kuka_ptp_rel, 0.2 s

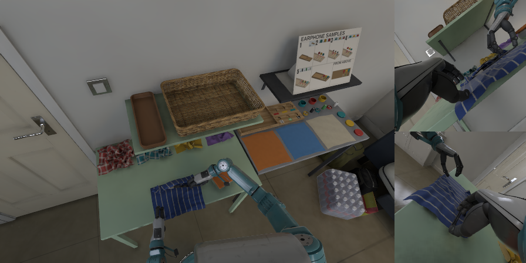R joints 43 20 -38 72 81 -67 -68, 506 -72 23, 1 22 -97, 8 97 23, 44, tips 15 17 124, 21 76 125, 4 76 125. L joints -20 9 -13 109 29 6 -24, 416 147 25, 71 -19 -68, -67 11 -73, 31, tips 16 -28 123, 21 -74 125, 4 -75 125. Torso joints 280. Base. Camera 156 110 1095, 53 -23 -81, -32 -95 6

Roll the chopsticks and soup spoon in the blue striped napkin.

R: PTP_REL {A1 0.29, A2 -0.47, A3 -0.21, A4 -0.18, A5 -0.28, A6 0.14, A7 0.35}
R: GRIP(44.2)
L: PTP_REL {A1 -0.28, A2 2.11, A3 -2.00, A4 -2.00, A5 0.07, A6 5.66, A7 0.99}
L: GRIP(23.7)
L: SET_thumb({thumb_x 0.2, thumb_y -6.6, thumb_z -1.3})
L: SET_index({index_x 0.0, index_y 2.0, index_z -1.1})
L: SET_middle({middle_x 0.5, middle_y 2.4, middle_z -0.6})
